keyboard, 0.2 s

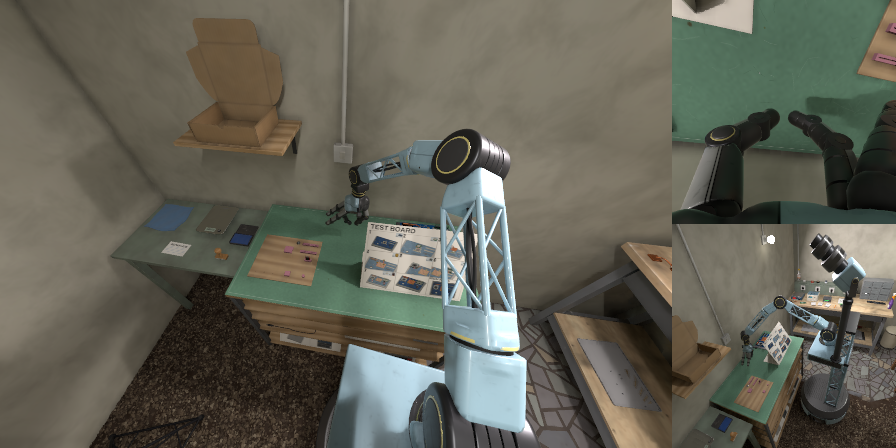R 86 815 751, -7 100 -1, -100 -7 2, 11, tips 0 -18 176, 30 125 157, 0 16 178, -30 125 157. Base. Head 15 48. Camera 1741, 0 74 67, 100 0 0

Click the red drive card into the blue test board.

> a44 f1 s9 e13
